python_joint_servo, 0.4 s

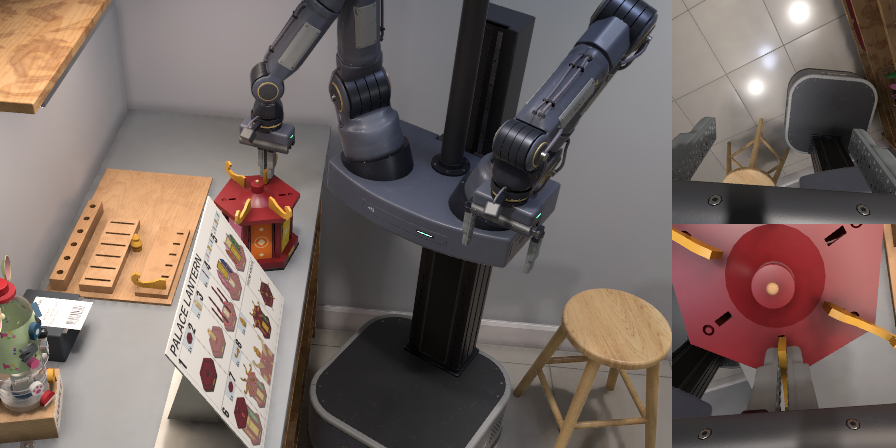R joints -57 28 -91 138 21 33 -65, 259 -304 176, 0 0 -100, 29 -96 0, 5. L joints 2 -1 0 114 -22 67 7, 344 284 310, 0 0 -100, 0 -100 0, 110. Torso joints 586. Base. Camera 1508 696 1292, -66 -43 -62, -58 82 5
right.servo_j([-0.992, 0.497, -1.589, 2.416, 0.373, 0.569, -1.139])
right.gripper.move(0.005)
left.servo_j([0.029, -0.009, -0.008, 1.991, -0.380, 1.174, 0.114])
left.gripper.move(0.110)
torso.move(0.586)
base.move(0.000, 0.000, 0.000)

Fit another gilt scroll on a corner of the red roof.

right.servo_j([-0.978, 0.498, -1.566, 2.421, 0.380, 0.555, -1.137])
right.gripper.move(0.000)
